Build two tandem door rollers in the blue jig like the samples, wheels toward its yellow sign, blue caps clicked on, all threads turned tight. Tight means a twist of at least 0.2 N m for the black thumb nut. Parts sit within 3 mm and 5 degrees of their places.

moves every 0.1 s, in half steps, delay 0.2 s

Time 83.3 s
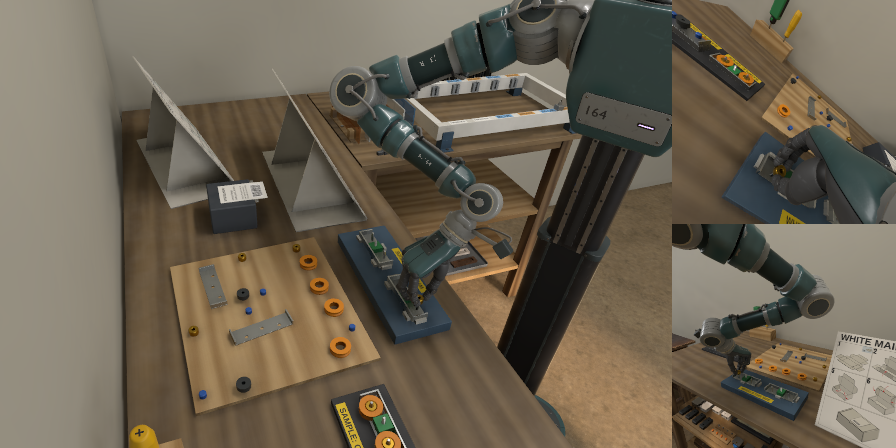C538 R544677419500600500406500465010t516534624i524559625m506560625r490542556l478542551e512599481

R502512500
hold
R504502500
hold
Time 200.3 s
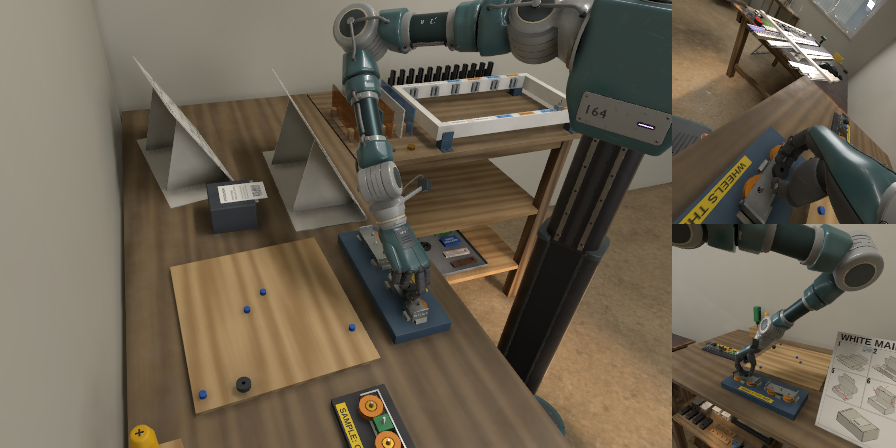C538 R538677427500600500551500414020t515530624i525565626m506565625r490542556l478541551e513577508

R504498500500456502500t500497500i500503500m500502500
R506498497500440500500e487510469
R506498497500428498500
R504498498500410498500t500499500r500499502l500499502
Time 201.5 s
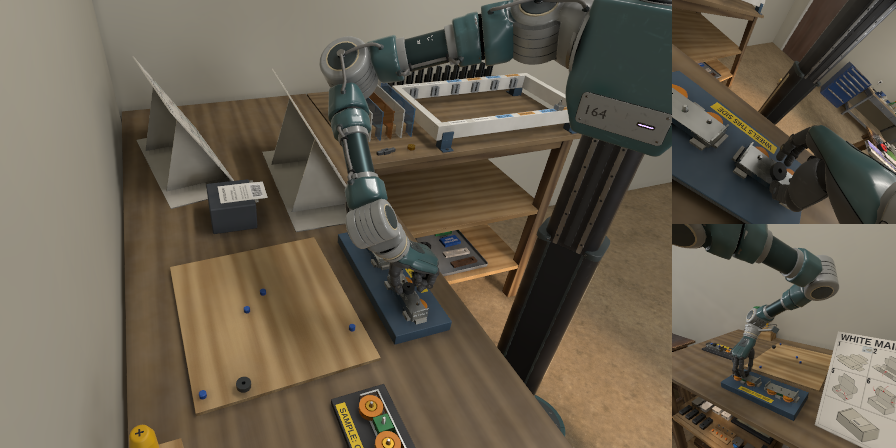C538 R539677426501600499584500554028t515525624i524569626m506569625r490541563l479539557e506587475

R504500500500390502500e503502428
R504500500500390502500
R502500500500388502500
R504500500500388500500
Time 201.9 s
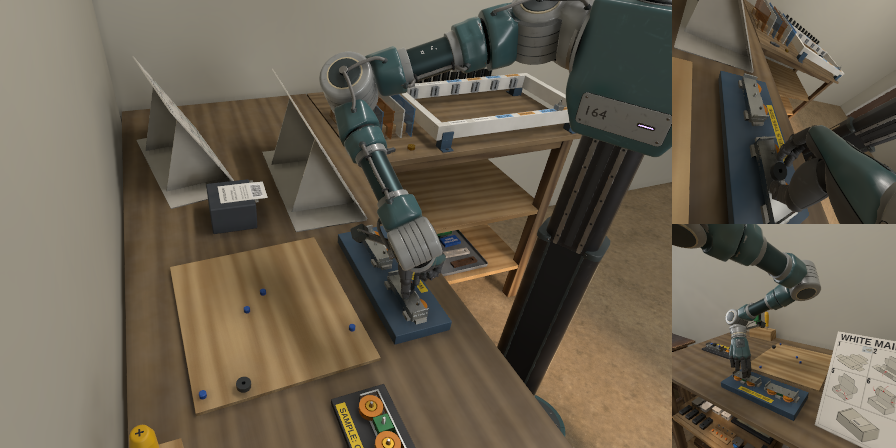C538 R539677426500600500512500599029t515525624i524569626m506569625r490541565l479539559e507588461

R504500498500398500500e504488458
R504500500500416500500
R504498500500440502500
R504500500500470502500
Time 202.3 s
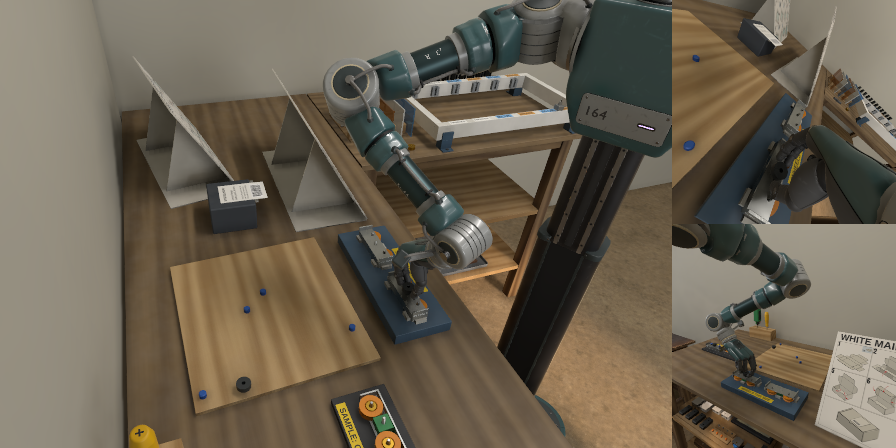C538 R539677426500600500449500586029t515525624i524569626m506569625r490541565l479539560e507586453

hold
R502500500500500500500
hold
hold
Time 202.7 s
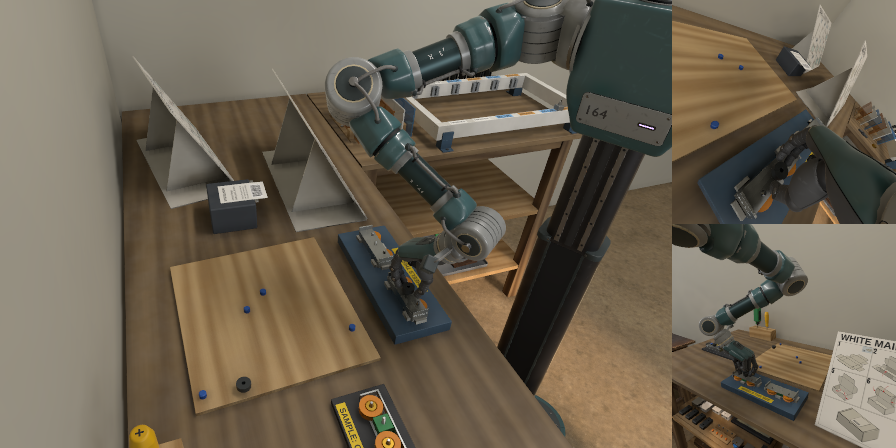C538 R540677426500600500433500574029t515525624i524569626m506569625r490541565l479539560e507586451

R504500500500506500500t500505500i500494499m500496500
R504500500500514500500
R502502500500528500500i500495500m500496500
R502500500500542500500t500503499i500498499m500499499
R502500500500570502500t501512496i499494498m500495498r500500498l500501498
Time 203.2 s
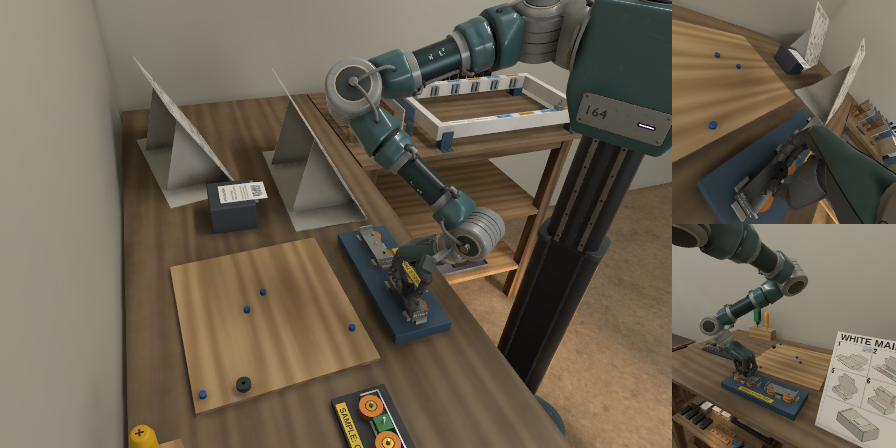C538 R540677426500600500438500578022t515529624i524565625m506566625r490541565l479539560e507586452

R502500500500596502500t503522492i498490496m500491496r500500497l501500497
R502500500500610500500t503523491i498488496m500489495l501501497
R502500502500612500500t503525490i498486496m499488495r500500497l501501497
R502500502500612500500t503522491i498488496m499490496r500500497e495500560
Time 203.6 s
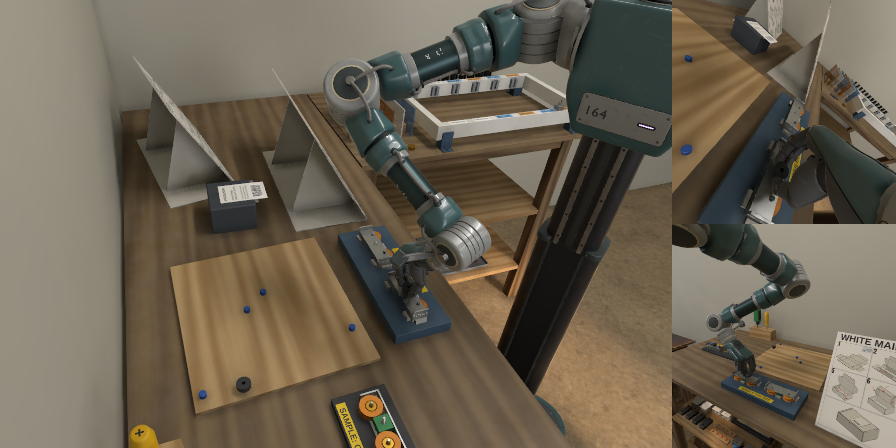C538 R539677426499600500487500599017t515532623i524564625m506564624r490541563l479539557e507589459

R504502502500612500500t503523491i498487496m499489496l500500498
R504502502500612500500i498488496m500490496r500500497l500500498
R504502502500612500500t503522492i498489496m500491497l500500498
R504502502500612500500t503520493i498490497m500492497r500501497l500501498e504484585
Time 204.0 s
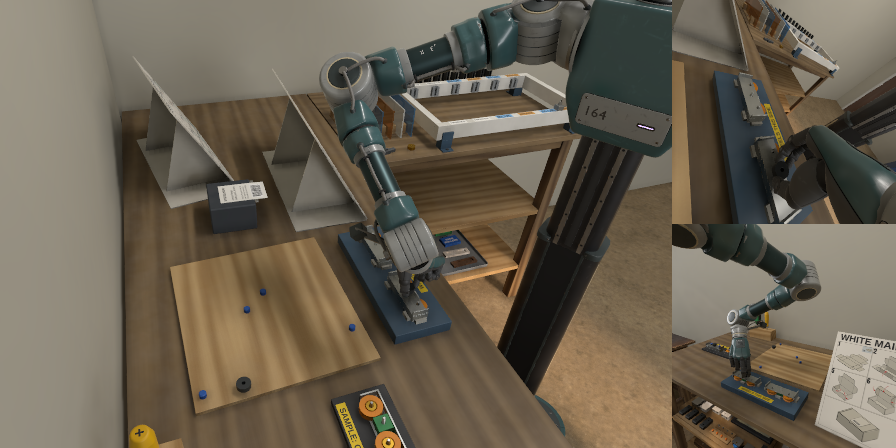C538 R539678426500600501570500572016t515532623i524563625m506563624r490541560l479540554e506589472

R506502503498612502500t503519493i498491497m500493497l500501498
R506502503498612502500t503518494m500494497
R506502503500612500500t502517495i498492498m500494498r499501498l500501499
R504502500500612500500m500495498l500501499
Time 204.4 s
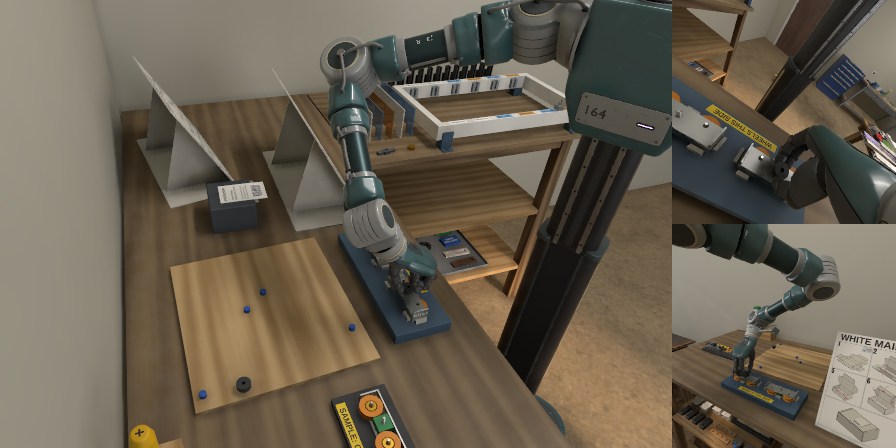C538 R538678426499600500600501510017t515532623i524563625m506563624r491541557l479541552e508585490

R504502500500610502500t502517494r499501499e518464572
R506502501500594502500
R504504500498574502500t502515495r500501500
R504502498498542502500t503516495i498491497m500494498
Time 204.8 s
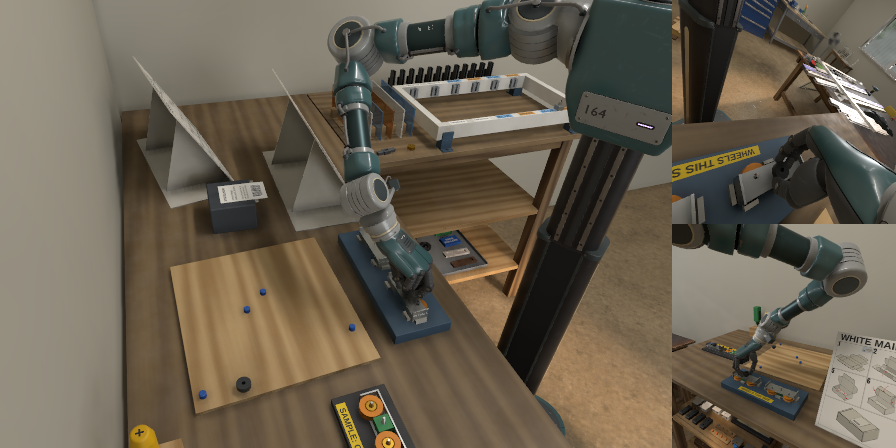C538 R538678427500600501573501431017t515532623i524564625m506564624r490542556l478542551e512579504

hold
Rt503517494m500493498
R504502498
R504502498500500502500t501514496i499493498m500495499
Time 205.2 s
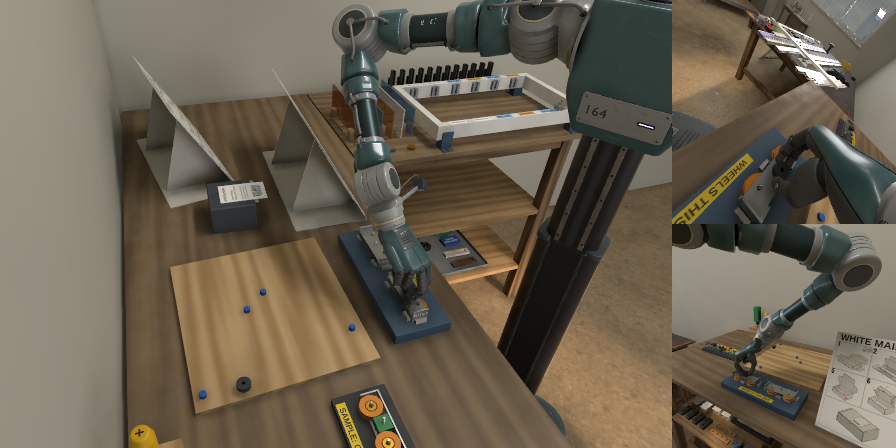C538 R538678427500600500558500419017t516531623i524564625m506564624r490543556l478542551e513577507

R504502498500502502500t500505499i500497499m500499499
R504500498500506500500t500499500i500501500m500501500
R504498498500508500500t500499500m500502500
R504498498500502502500t500498500i499502500m500502500
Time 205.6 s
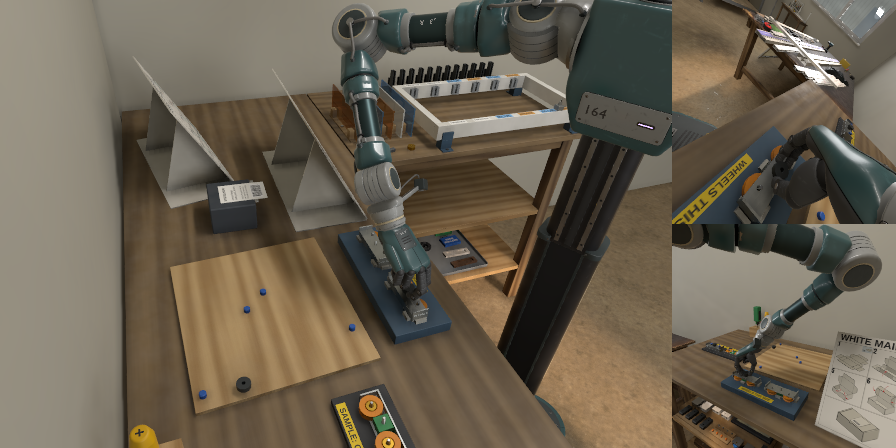C538 R538678427500600500557500418018t516531624i524564625m506564624r490543556l478542551e513577507

R504498498500474502500t500498500i500502500m500502500
R504498498500444502500i500502500
R504498496498426500500
R506498499498412498500t500498500r500499502l500499501
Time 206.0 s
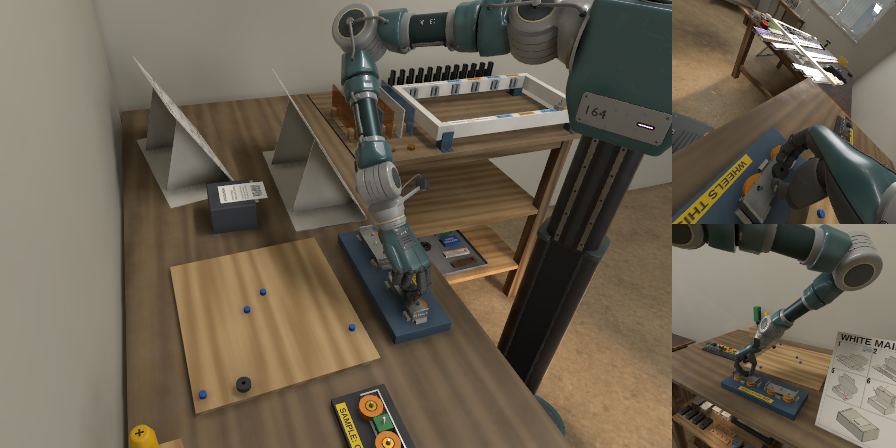C538 R538677427500600500563501423023t515528624i524567625m506567624r490543556l478542551e512578505

R506498499500398498500r500498503l501498502e480526432
R504498498500390500500r500498504l501498503
R502500498500388500500t500499500m500501500r500499504l501499505
R504500500500388500500t500499501m500501501r500499504l500499504e486522412
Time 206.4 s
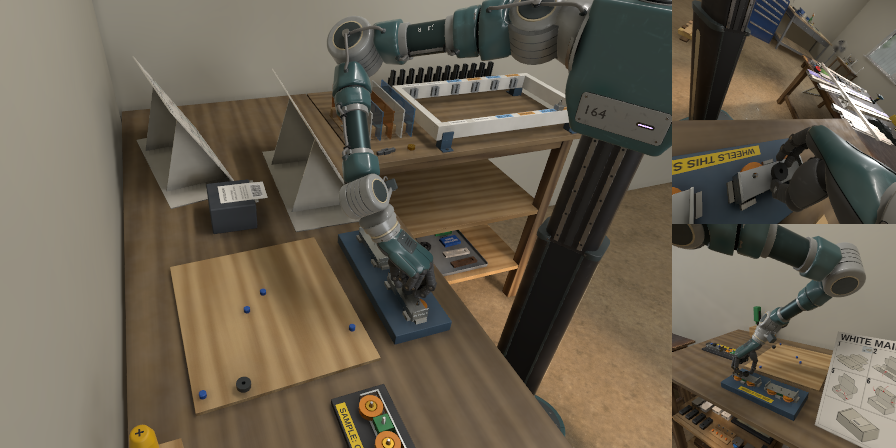C538 R539677426500600500597500476026t515527624i524568625m506567624r490541558l478540552e508584493

R504500500500388502500i500501500m500502501r500500504l500499503
R502500500500388502500t500499501r500500504l500499502
R502500500500388502500t500499500r500500502e498510415
R502500500502388502500r500500502l501500502
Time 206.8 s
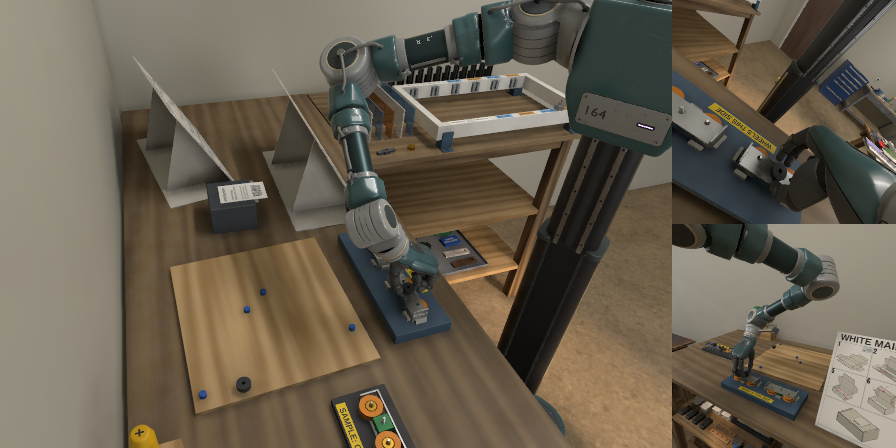C538 R539677426500600499585500552028t515525625i524568625m506568625r490540563l478539557e506588475

R502500500500388502500
R504500500500388502500
R504500500500388502500e503494442
R504500498500388502500
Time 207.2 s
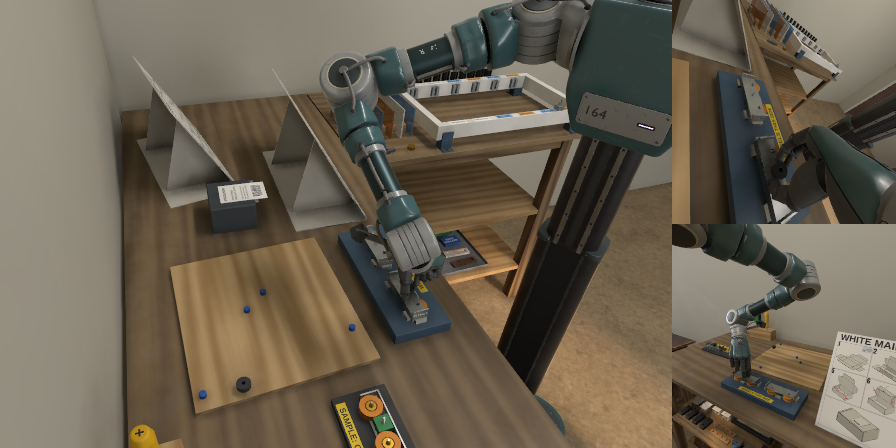C538 R539677426501600500524500597029t515525624i524569625m506569625r490540566l479539559e507589461

R504500500500392500500
R504500500500408500500
R502498500500428500500
R504498500500458500500
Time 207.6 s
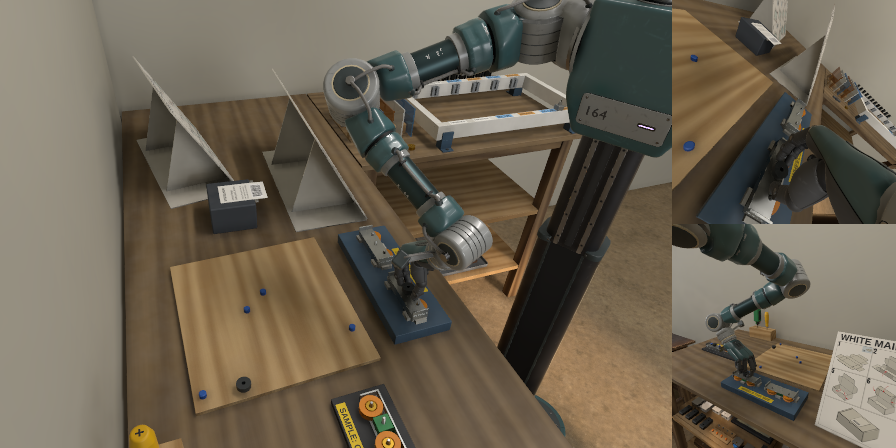C538 R540677425500600500443500582029t515525624i524569625m506569625r490541566l479539559e507587453

hold
hold
R502502502500506502500t500503500i500498500m500497500
R502502502500514502500t500505500i500496500m500495500
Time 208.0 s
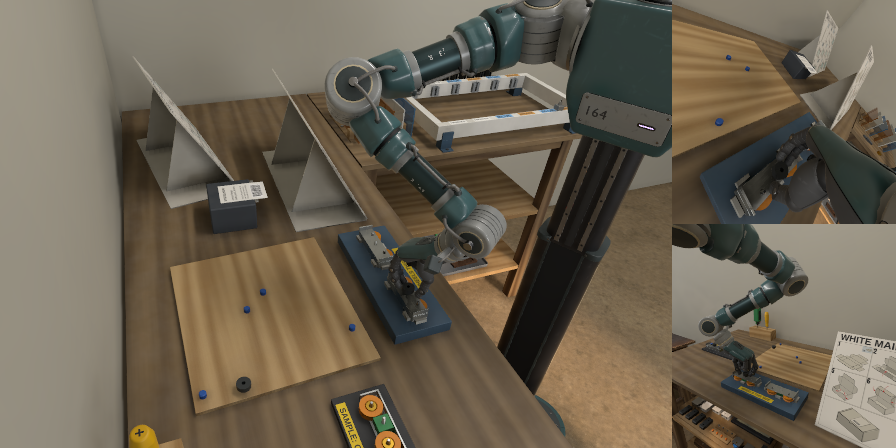C538 R540677425500600500428500570029t515525624i524569625m506569625r490541566l479539559e507586452

R502502502500526500500t500505500
R502500500500542500500t500504500i500496500m500496500
R502500500500570500500t501508498i499498499m500496498r500500499
R502500500500596500500t502516495i499494498m500493497r500500497l500500498
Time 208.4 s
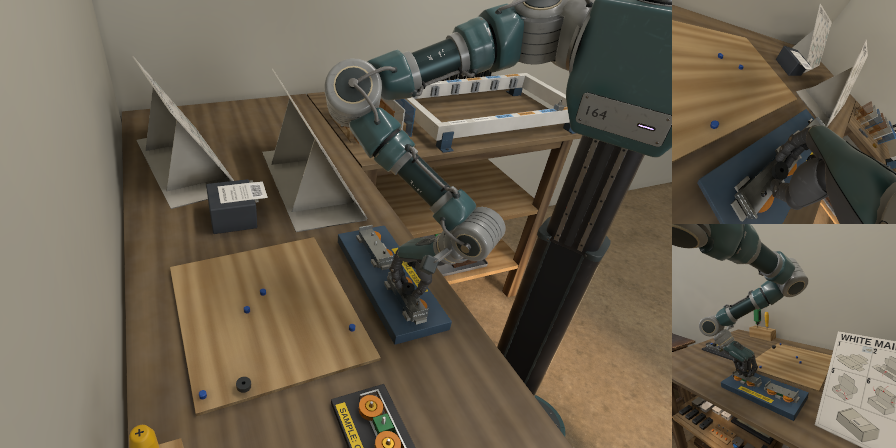C538 R539677426500600500442500581021t515529625i524565625m506565626r490541566l479539559e507587453

R502502500500610500500t502516495i499494498l501500497
R502502502502612500500t502515495i499493498m500493497r500500497e496502548
R502500502500614500500t502516494i498492497m500492496r500500497l501501497
R502500502500612500500t502519493i498491497m500491496
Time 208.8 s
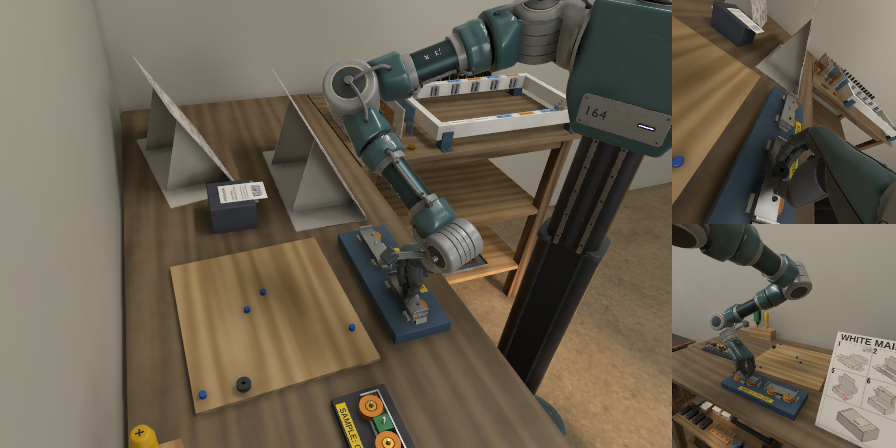C538 R539678426500600500501500600018t515532624i524565625m506564625r490540563l479539557e507589460

R502502502500612500500r500500497l500500498
R504502502500612500500t503522492i499490497m499491496r500500497l500500498
R504502502500612502500t503523491m499490496l500500498e503486583
R504502502500612502500r500501497l500501498
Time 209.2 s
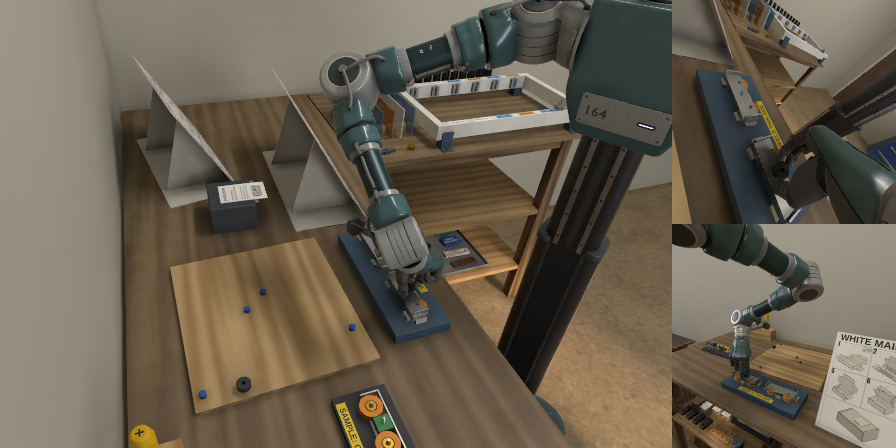C538 R539678426500600500579500562017t515532623i524564624m506563624r490540560l479539554e507589475

R504502502500612500500i498490497
R506502503498612500500
R506502503500612502500t503521492r499501499l500501499e517468584
R506502503500610502500
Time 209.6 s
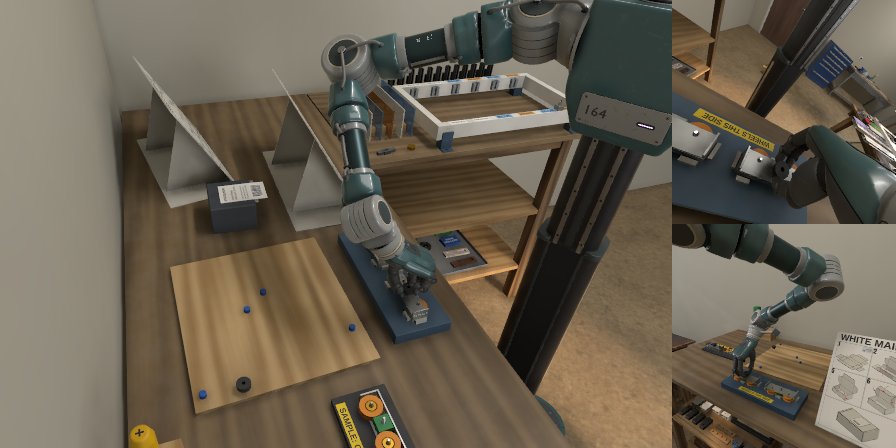C538 R538678426500600501600500496016t515532623i524564624m505563624r490541557l479540552e509585493

R506502501500596500500t502520493m500491497r499501499l500501499
R506502501498574500500
R506502501498542502500
Rt502519493i498491497m500492497r500501499
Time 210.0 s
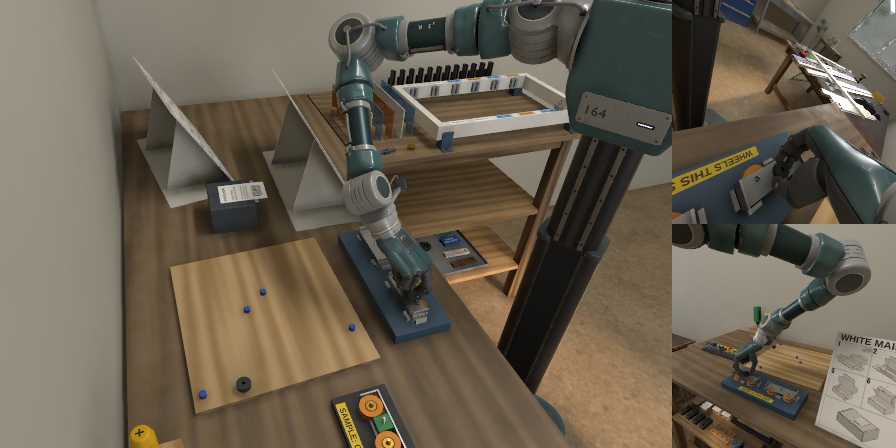C538 R538678427501600501569500427017t515532623i524564624m505563624r490542556l478541551e512579505

Rt502518494
Ri498492498
R504502498500498500500t501513496i499494498m500494498
R506500499500502500500t500505499i500498500m500498500
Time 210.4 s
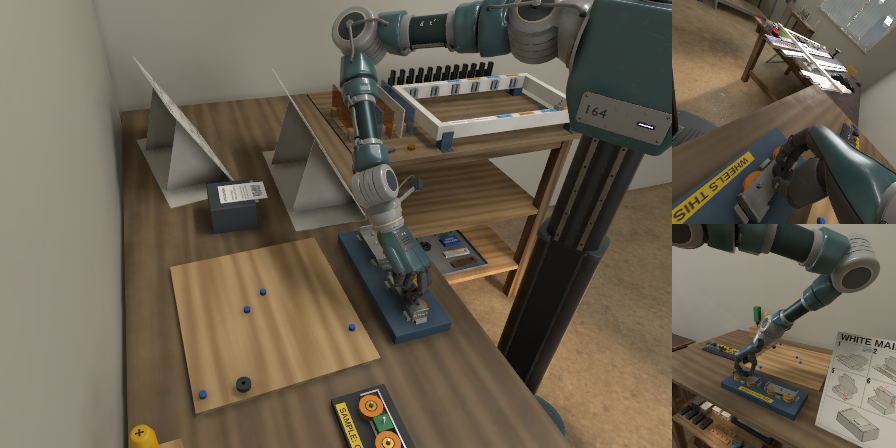C538 R538678427500600500563500422017t515532623i524564624m505563624r490543556l478541551e513578506

R506498499500506502500t500499500i501500500m500501500
R506496499500508502500t500499500i500501500
R506496499500502502500t500499500i500502500m500502500
R504496498500470502500t500499500i499503500m500502500
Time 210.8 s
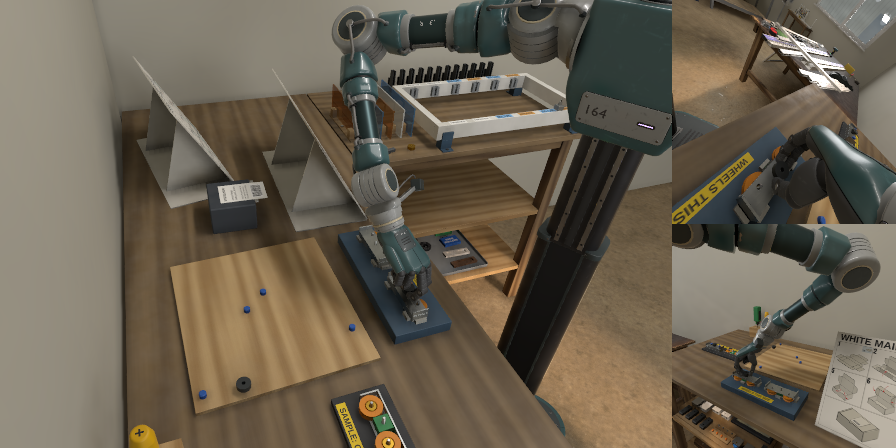C538 R538678427500600500560500420020t515530624i524565625m505564625r490543556l478541551e513578507

R504498498500434500500
R504498498498408498500i500500499e483522448
R504498496498396498500i500498500
R504498496498390500500t500500499
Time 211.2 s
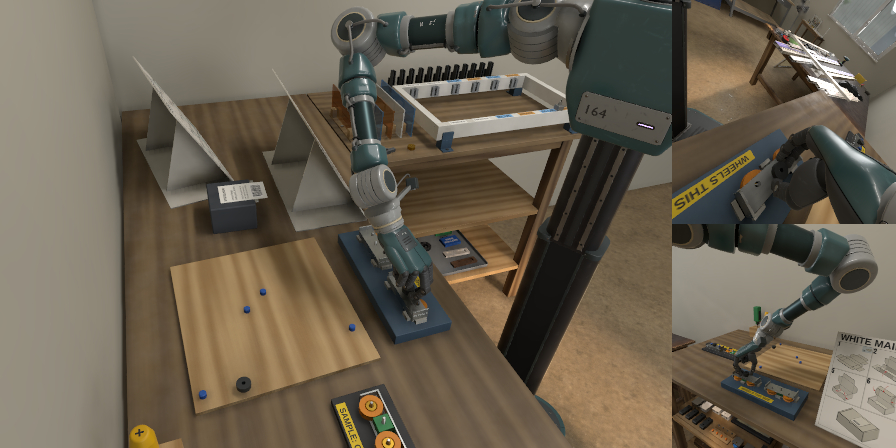C538 R539678427500600501580501440024t515528624i523568625m505567625r490543556l478541551e511581501

R506498499500388500500
R504498500500386500500e484522410
R504498500502386500500
R502500500502388502500
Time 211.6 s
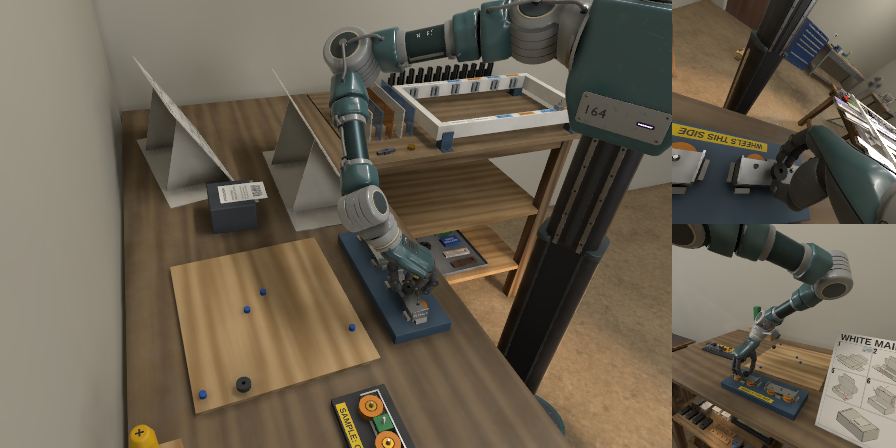C538 R539677426501600499598500522024t515527623i524566625m505567625r490543556l478541551e507586485

R504500500500388502500t500501500
R504500500500388502500t500502500e499506422
R502500500500386502500t500501500
R502500500502388500500
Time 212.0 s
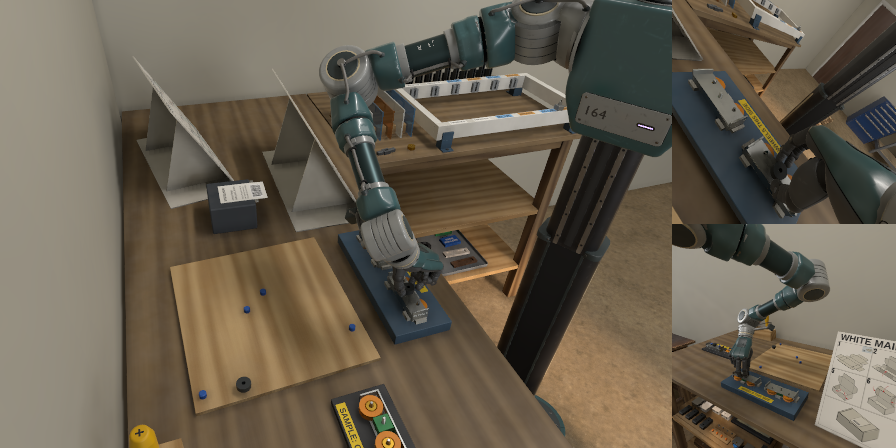C538 R539677426500600499553500585023t515528623i524566625m505567625r490543556l478541551e507589468

R504500500502388500500e505498442
R504500500500388502500
R504498498498388502500i500499499
R504498500500398500500
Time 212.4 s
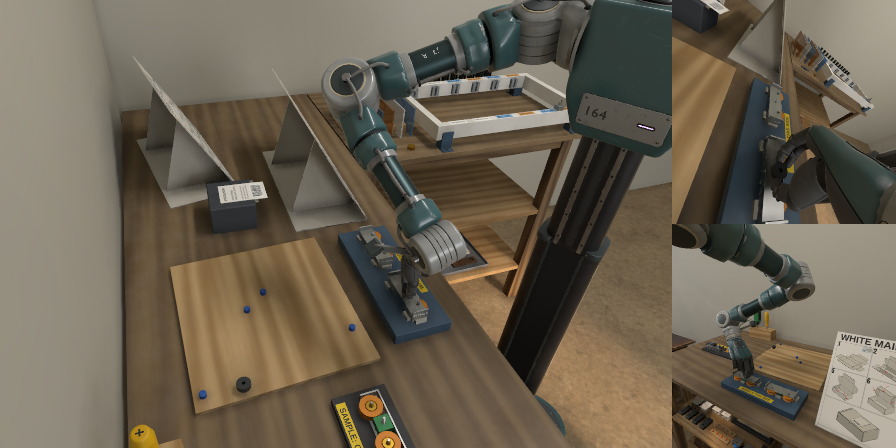C538 R540677426500600500486500599023t515528623i524566625m505567625r490543556l478541551e507589457

R504498500500416500500e499480472
R502500500500444500500i500498500e499476472
R502500500500472500500i500498500
hold
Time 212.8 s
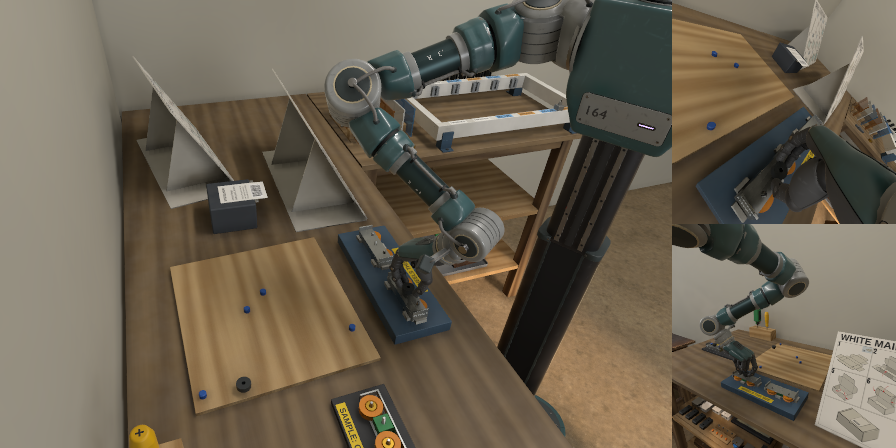C538 R540677426500600500425500567023t515528623i524566624m505567625r490543556l478541551e507585450

hold
R504500500500508500500t500499501i500502501m501499501r500497511l501498509
R504500498500516500500t500501501i500503501m501496501
R504500498500528502500t500502501
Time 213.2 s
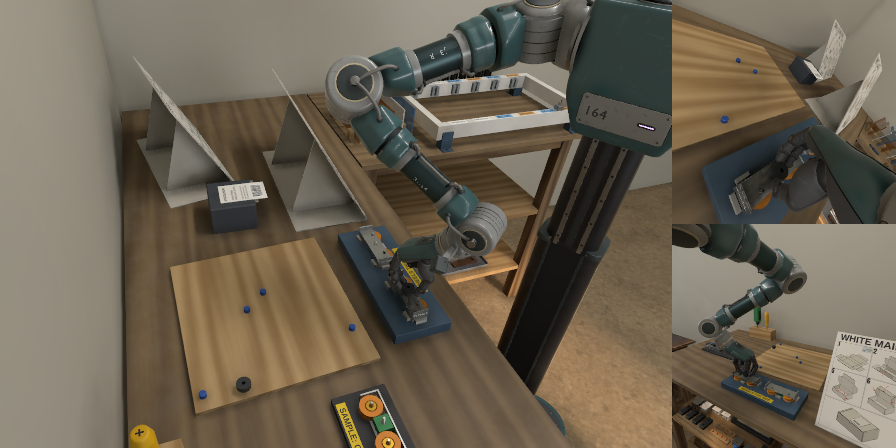C538 R540677426500600500424500565023t515528623i524566625m506567625r490542557l478541552e507584450

R502500500500542502500t500506498i499497499m500496498r500500502l500500502
R502502500500570500500t502523492i498487497m499488494r500501498l500500498
R502502500500598500500t504531486i498482494m499484491r500500497
R502500500500612500500t503522492i499488497m499488495r500500497l501500497
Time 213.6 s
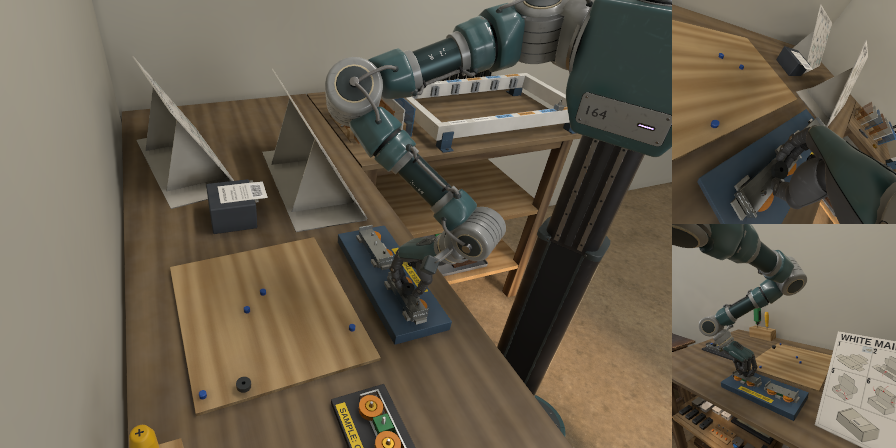C538 R540677426500600500440500580020t515531624i523567625m506565625r490540566l479539559e507586452

R502500500500616500500t503524490i498488496m500488495r500500497l501501497
R502500502500616500500t503526489i498487496m500487495r500500497
R502502502500614500500t504529488i497484495m500485494r500500497l500500498e494496564
R504502502500614500500t503526489i498485495m499486494r500500497l500500498
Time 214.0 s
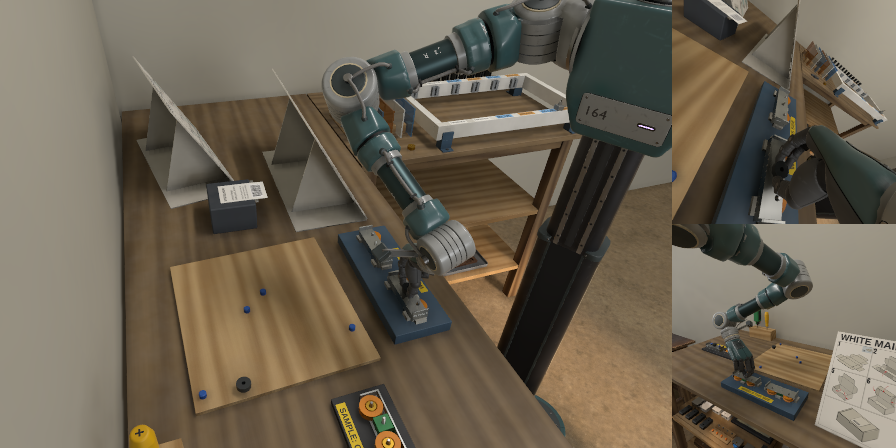C538 R539678425500600500515500599017t515533623i524565625m506563624r490540562l479540556e507589462

R504502502500614500500t503524490i498487496m499488495l500500498
R504504502500616500500t502521493i498489497m500490497r500501497l500501498
R506504503500616500500t502518494i498490497m500492497l500501498e506484591
R506504503500614502500t501516495i498491498m500493498
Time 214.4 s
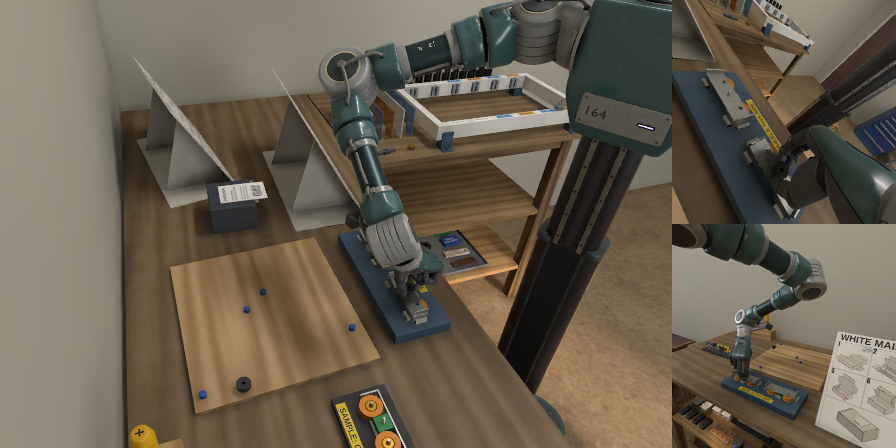C538 R539678426500600500588500548016t515532623i524564625m506563624r490540559l479540553e507587478

R506504503500614502500t501515495i499493498m500494498r500501499l500501499
R506504503500616500500t501513496i499494498m500495498l500501499
R504504502498612500500m500496499r500501499
R504504502498596502500i499495499r500501499
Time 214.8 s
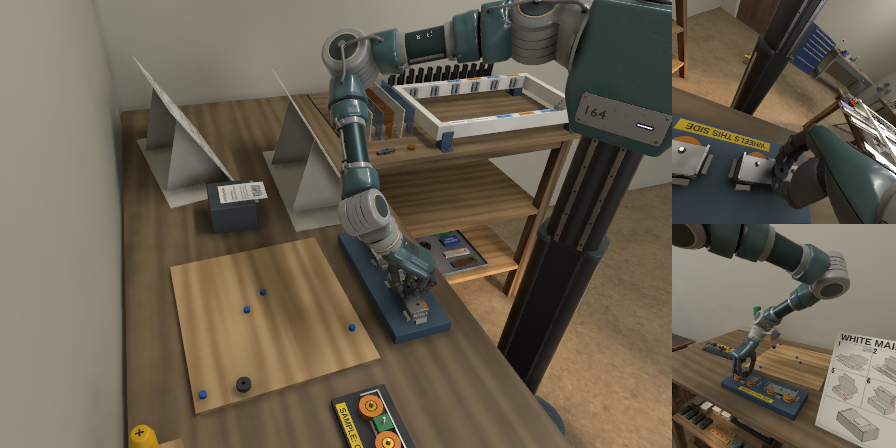C538 R539678426500600501595500468017t515531624i524564625m506563625r490541557l478542551e509583496

R506504501500576502500t502516495i499493498m500494498e511474537
R506502501500544500500t503518495i498491498m500492497r499502499
hold
hold
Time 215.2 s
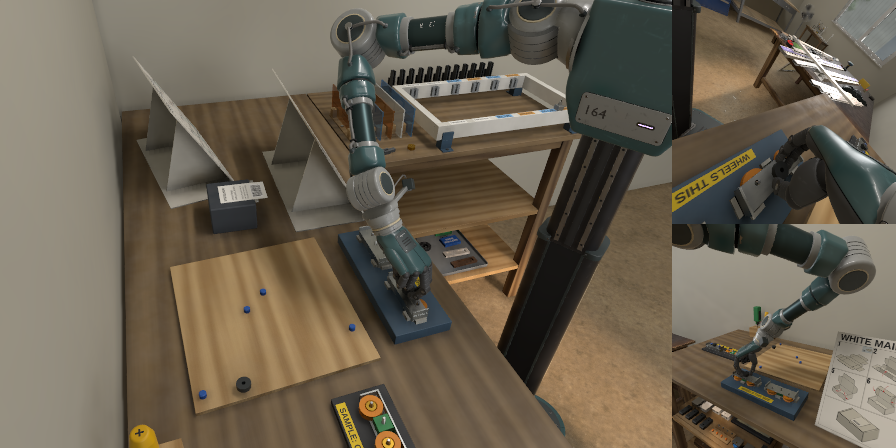C538 R538678427500600501565500424017t514531623i524564625m506563625r490542556l478542551e512578505

Rt502516495m500493498
R508504499500498502500t501512496i499494498m500495498
R506502499500502502500t500504499i500498499m500498499
R506500499500504502500t500499500i500501500m500501500
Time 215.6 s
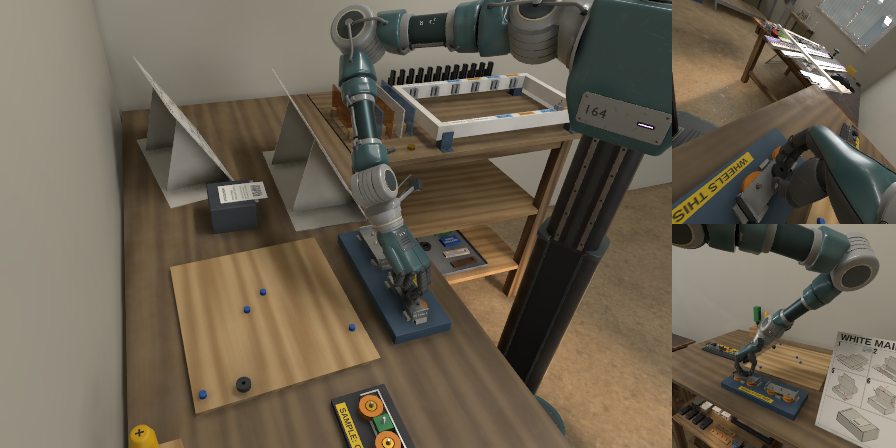C538 R538678427501600500563500422018t515531624i524564625m506563625r489543556l478542551e512578505

R506498501500506502500t500499500i500502500m500502500
R506498501500502502500t500499500i500502500m500502500
R506498501500470502500t500498500i500503500m500502500
R506498499500434500500t500497500i500503500m500503500
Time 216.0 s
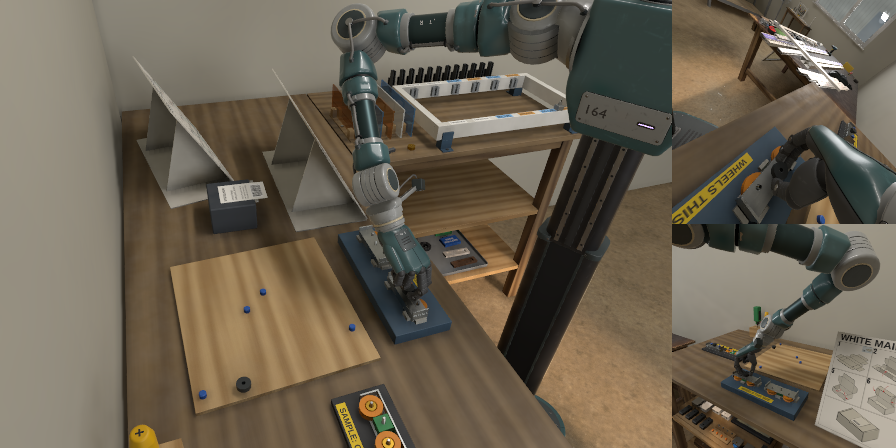C538 R538678427500600500560500420022t515529624i524566625m506565625r489543556l478542551e512577506

R504498496498408498500t500498500i500501500
R504498496498396498500
R504498498498390500500t500499500m500501500r500498502l500499502e481528422
R504500498500388500500r500499504l500499503
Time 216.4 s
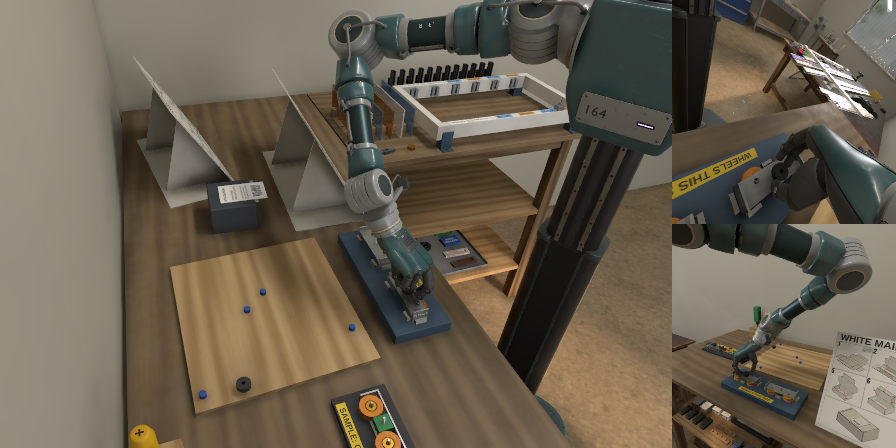C538 R539678426500600500590500456026t515527624i524569625m506568625r489543556l478542551e510582497

R504500500500388500500r500499503
R504500500500388502500t500499500r501497504l501497503e490520411
R502500502500388502500r500499505l501498503
R502500500502386502500l501499502
